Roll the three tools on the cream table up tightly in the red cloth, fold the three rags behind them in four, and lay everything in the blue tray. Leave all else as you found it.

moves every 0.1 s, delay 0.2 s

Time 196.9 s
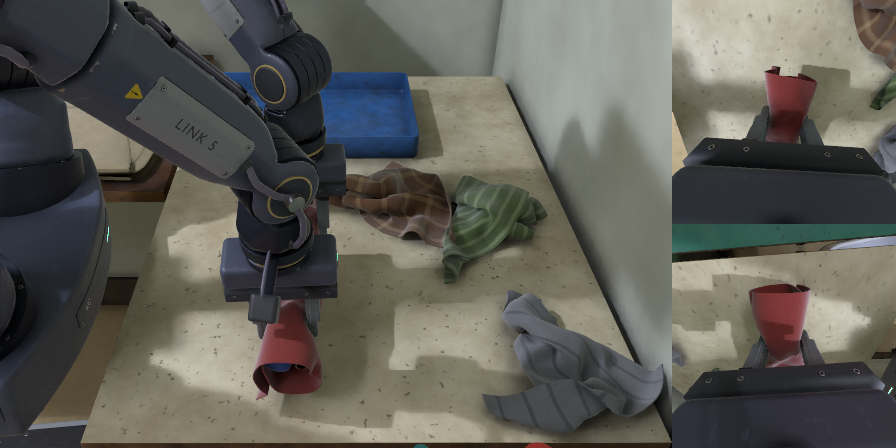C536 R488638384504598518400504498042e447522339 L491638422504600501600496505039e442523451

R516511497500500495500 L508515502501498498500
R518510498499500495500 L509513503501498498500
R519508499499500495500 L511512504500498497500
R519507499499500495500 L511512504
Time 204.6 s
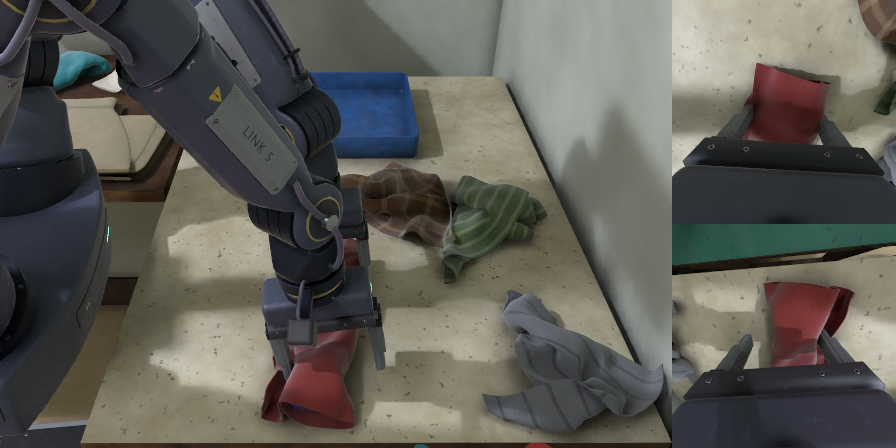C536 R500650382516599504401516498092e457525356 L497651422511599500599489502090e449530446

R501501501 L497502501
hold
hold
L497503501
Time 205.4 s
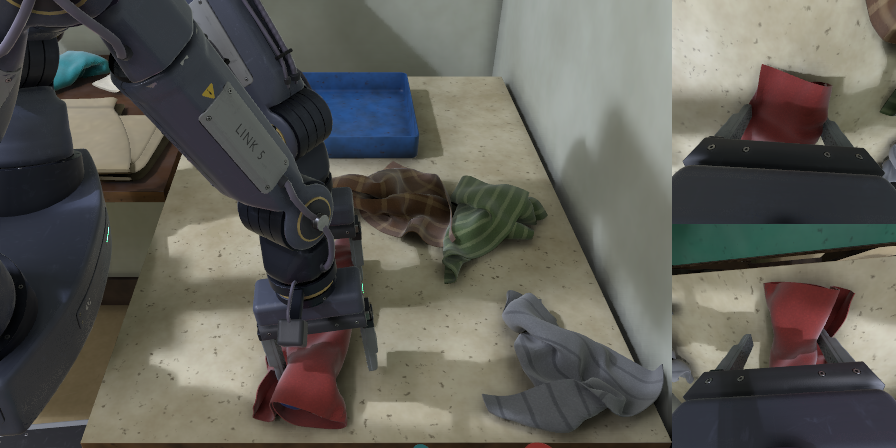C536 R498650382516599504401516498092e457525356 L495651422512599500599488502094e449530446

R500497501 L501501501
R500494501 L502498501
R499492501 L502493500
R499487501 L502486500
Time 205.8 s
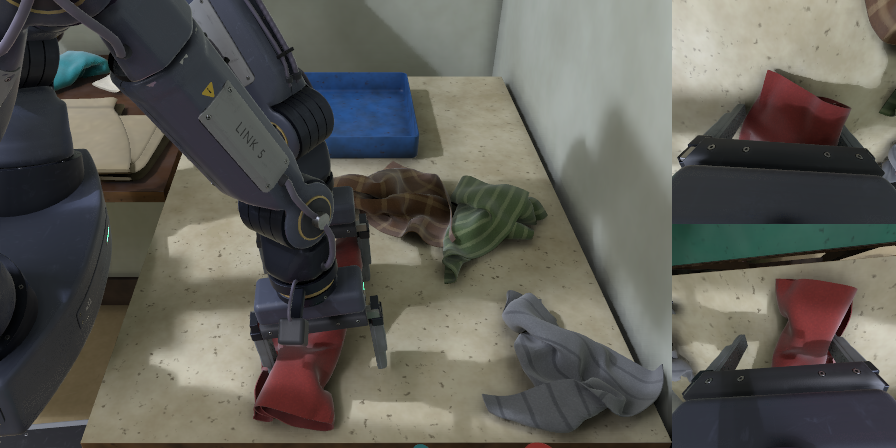C536 R499650383517599504401517498110e457524356 L496651422511599500599489502110e449530447

R499482500 L501482500
R498479500 L499479500500500500500
R495478500499500501500 L497478500
R489482500 L494480500
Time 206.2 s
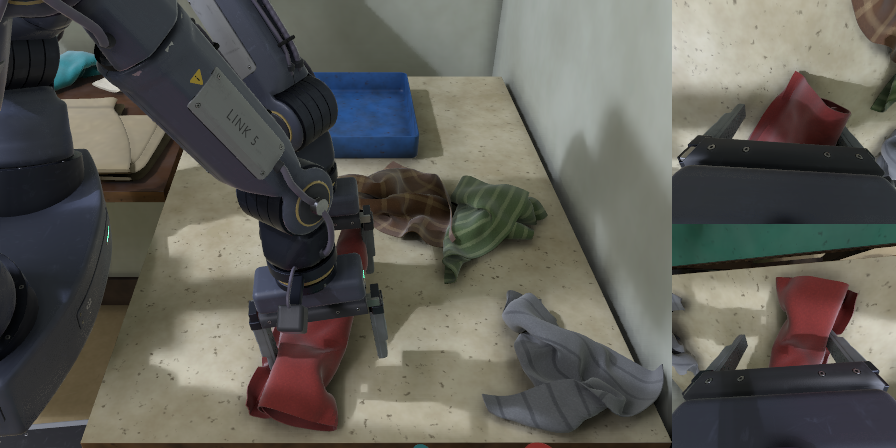C536 R499644383517598504401517498110e452521353 L497646422511599500599489501110e446527449

R484486501499501502500 L491485500500501500500
R479490500499501503500 L487489500
R477493500499502503500 L485491500500501501500
R477495500498502503500 L486493499500501501500
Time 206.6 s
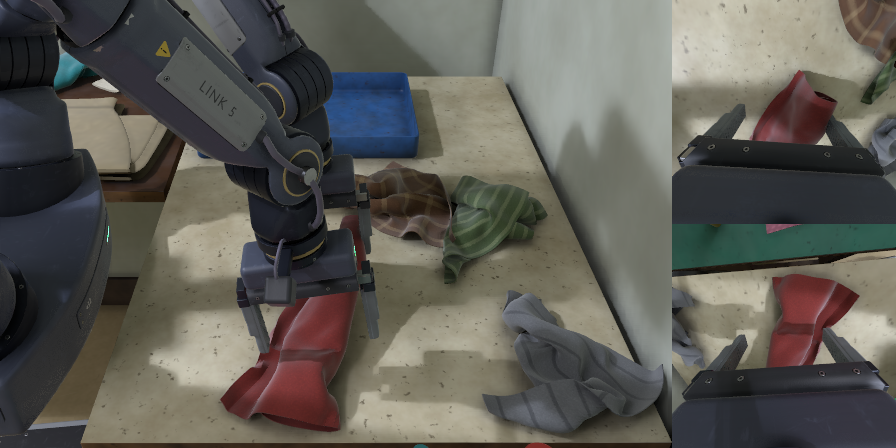C536 R494637383515599502401515499110e446517351 L494639422511599500599489501110e442523451

R478495500 L487494499
R484496500499501502500 L490496500
R489498500 L493497500
R494499500 L496498500
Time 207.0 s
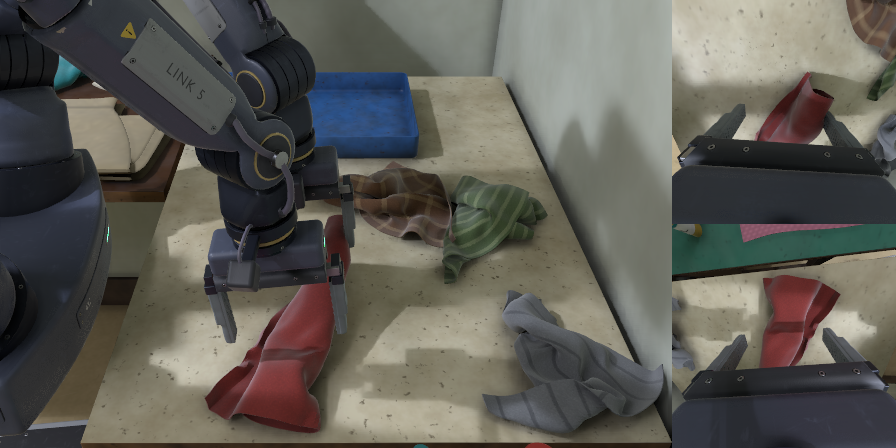C536 R485635382512599500401512500110e442515351 L489636421510599500599490500110e439520452

R497499500
hold
hold
hold
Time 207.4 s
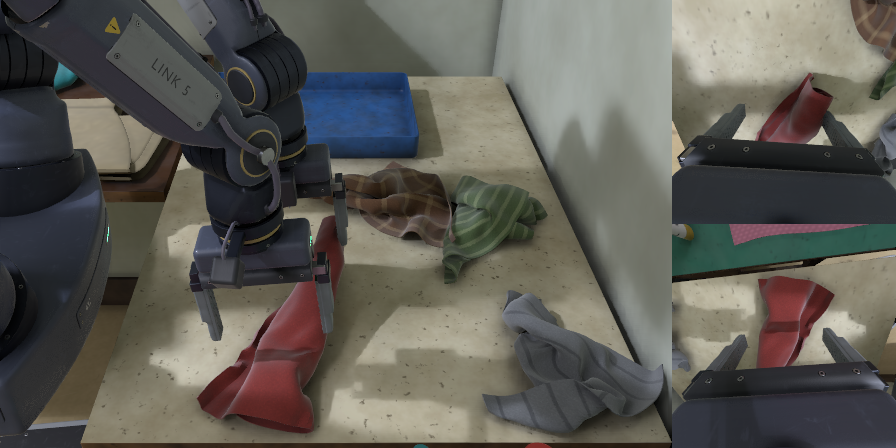C536 R483635382510599500401510501110e441515350 L488636421510599500599490500110e438520452

hold
R499500501 L499499501
R499500502
hold
L499500501
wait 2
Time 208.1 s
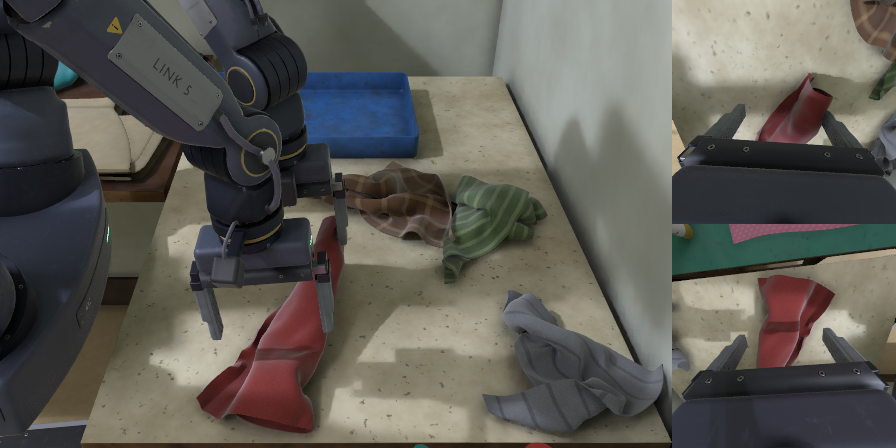C536 R483635383510599500401510501110e441515351 L488636421510599500599490500110e438520452

L499500501
L500502500500501500500
L501504500
L502506500
L502508500
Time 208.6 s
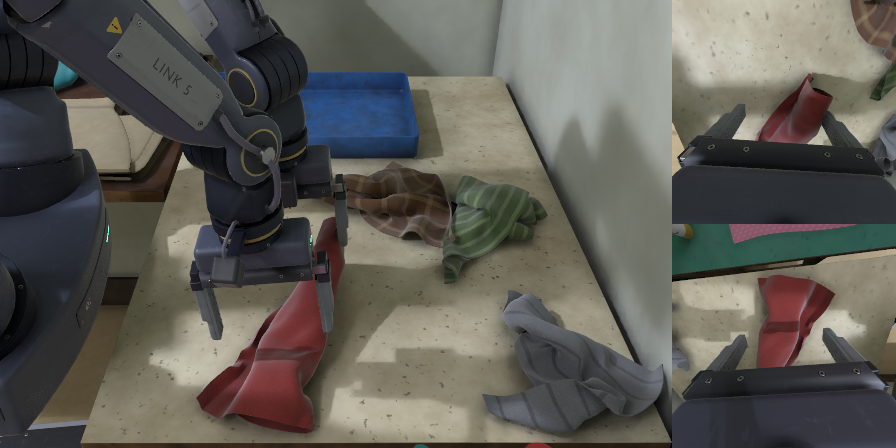C536 R483635383510599500401510501110e441515351 L488637422510600500599490499110e439520452

L502510500
L503510500
L503510500
L503510500
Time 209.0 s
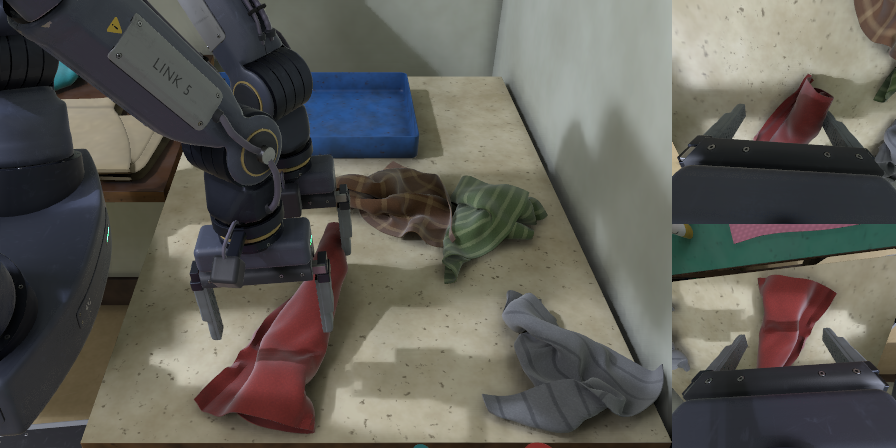C536 R483635383510599500401510501110e441515351 L490641421510600500599490499110e442522450

L503509500
L504509500
L503509500
L503508500
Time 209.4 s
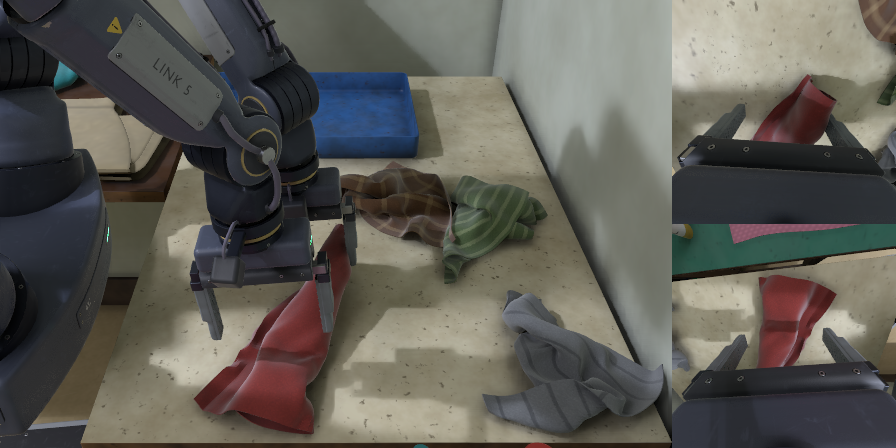C536 R483635383510599500401510501110e441515351 L491645421510600500600490499110e445525449

L505506501500500501500
L506504501
L508503501500500502500
L509502500
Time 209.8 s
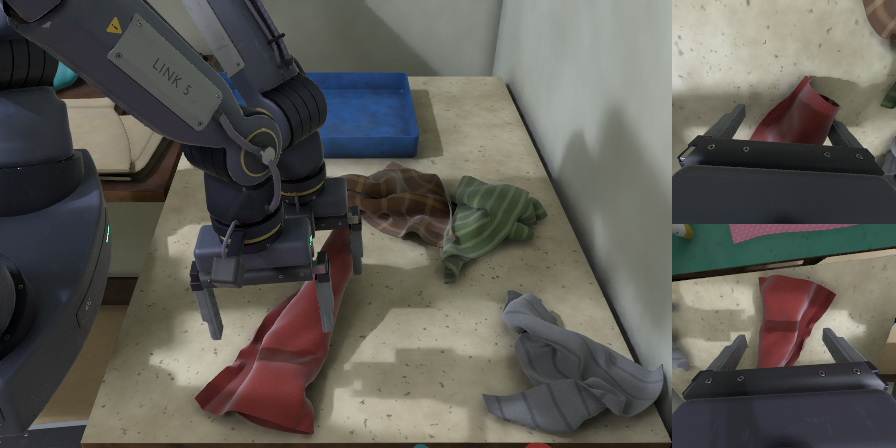C536 R483635383510599500401510501110e441515351 L494648421509600500600491499110e448528449

L510501500500500502500
L509500500500500502500
L508499500
L505500500500500501500
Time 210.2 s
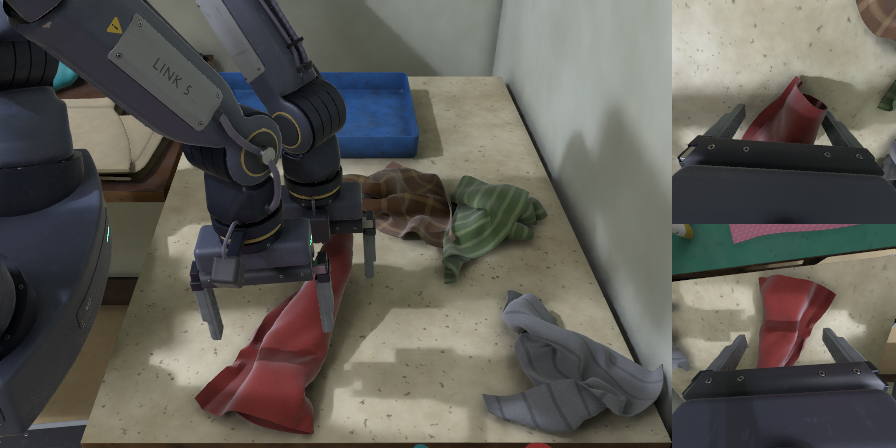C536 R483635383510599500401510501110e441515351 L498648421506600500600494499110e451531449

L502500501
hold
L500499500
hold
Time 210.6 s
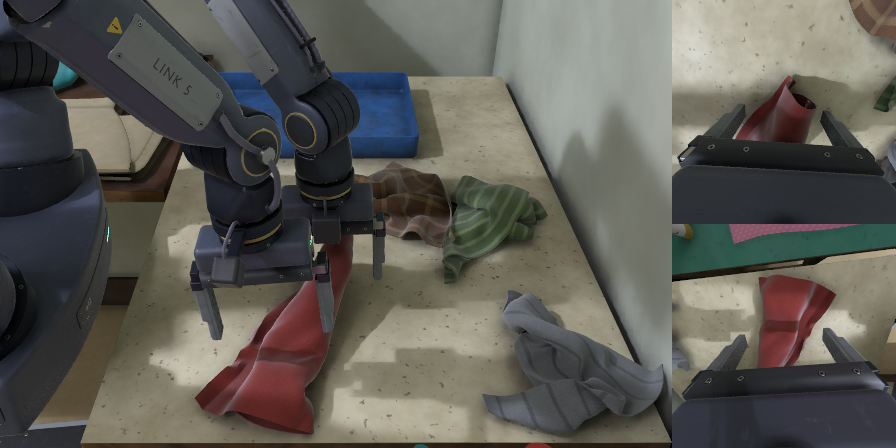C536 R483635383510599500401510501110e441515351 L499649421505600500600495499110e452532450

hold
R498499500500500500460 L499497501
R498499500500501500460 L499493501
R496499500500503501460 L499487500
R495498499500505501500 L498482500499500501500
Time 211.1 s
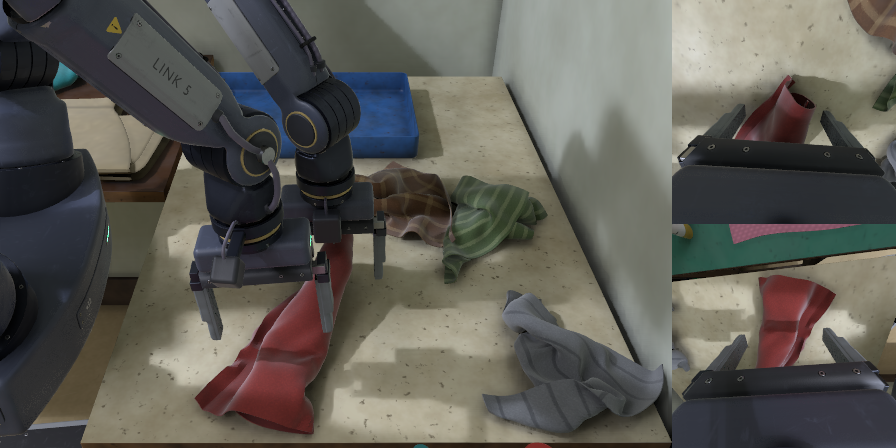C536 R483635383510599500401510501110e441515351 L499647421505600500600495499110e451531450

R493498499500506502500 L498477501
R493498499500507502460 L499475501
R493498499500507502460 L499474500
R492498498500507502460 L498474500500500501500
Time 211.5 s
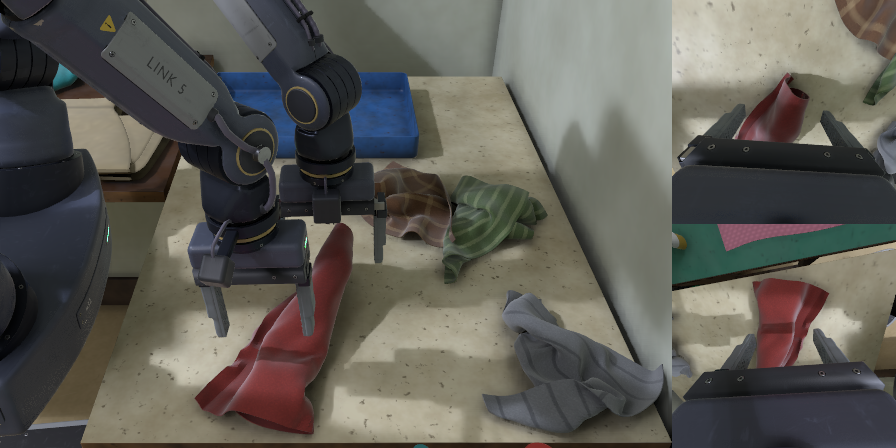C536 R481634382508600499401508509070e440514350 L499639421504600500600496499110e448527453

R492499498500507502460 L497476500500501501500e490491503
R492500498500507501472 L495480498500503501500
R493500498501507501500 L492486496499506501500
R493501498501507501500 L490491495498509501500
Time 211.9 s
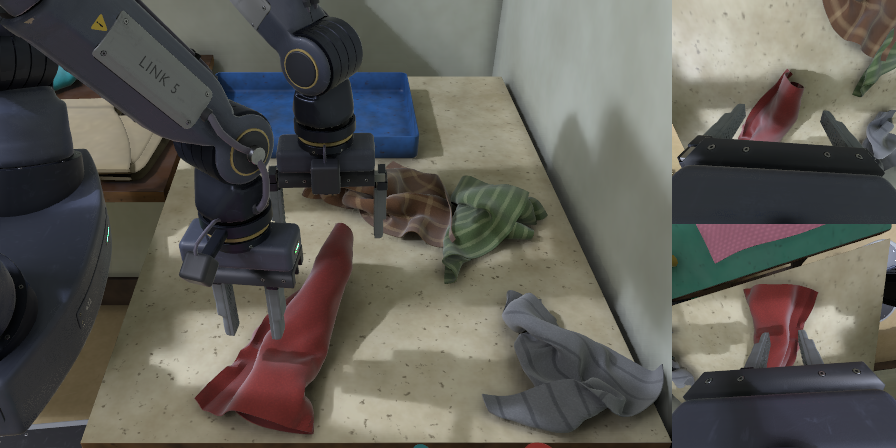C536 R478634381505600499402505519026e439514350 L498630421503600500600497497110e444523455

R493502497502508501500 L487496495498512501500
R493503498502508501500 L486500494498513501500
R493503497502508501500 L485500492498514501500
R492504498501507501500 L485501492498514502500
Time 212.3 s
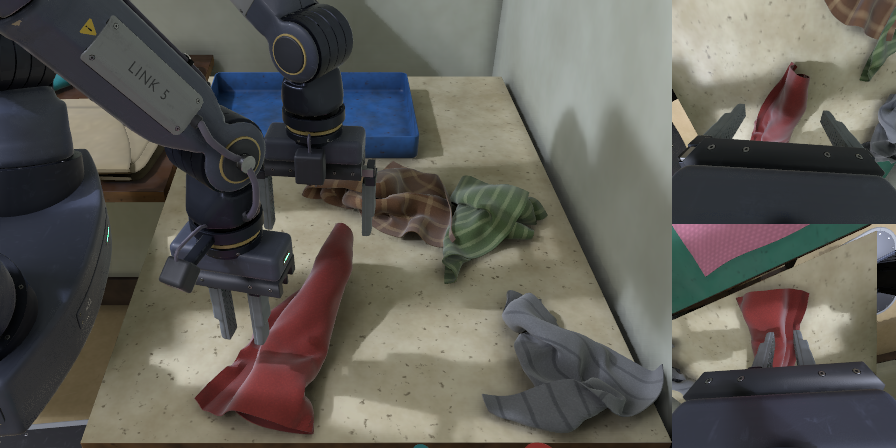C536 R475635380504600501405503531026e438513349 L493628418501600496598498479110e442522458

R492504497501508501500 L485501493498514502500
R493503498502508501500 L485501493498513501500
R494503498502507500500 L486500494498512501500
R494502498501506500500 L488500494498511501500
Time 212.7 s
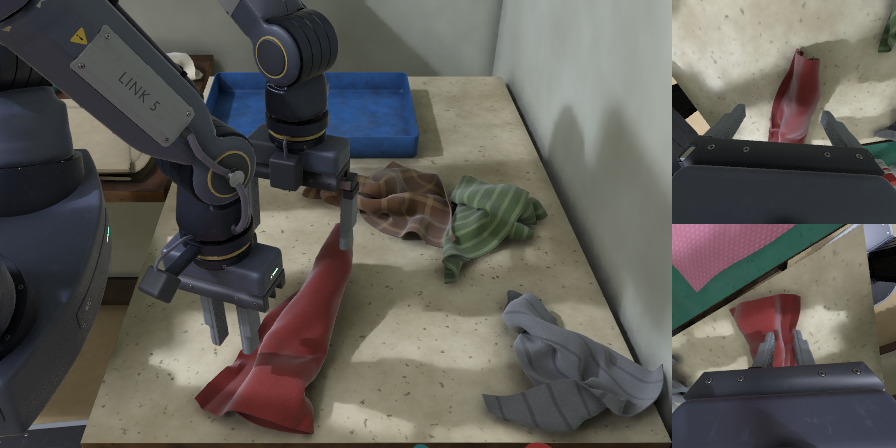C536 R473637379502600503409501541026e438513349 L488628415498600494593500463110e442521460

R496501499501504500500 L491500497499508501500
R497500499 L494500498500505501500
R498500499500501500500 L497499499500502500500
R498500500
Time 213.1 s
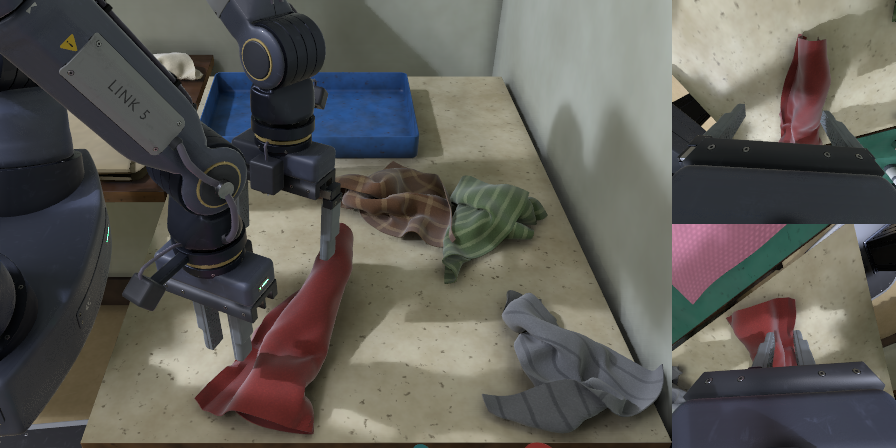C536 R472638378503600504411500546026e437513349 L484628414496600493588500452110e442521460

hold
hold
L499500501500500500460
R499500500 L499501501500500500460
R498501500500501500500 L499503501500501500460
